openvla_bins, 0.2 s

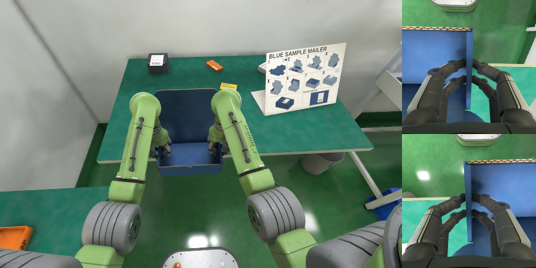R 74 62 742, 0 60 80, -100 4 -4, 4, tips 18 -10 147, 18 10 147, -18 10 146, -18 -10 146. L -161 74 734, 0 60 80, -100 4 -3, 4, tips 19 10 146, 18 -10 147, -18 -10 146, -18 10 146. Base. Camera 722, 0 -60 -80

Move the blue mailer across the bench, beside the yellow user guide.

128 129 127 128 128 128 0 128 128 128 128 128 128 128 128 128 128 128 128 128 128 127 128 128 128 0 128 128 128 128 128 128 128 128 128 128 128 128 132 128 128
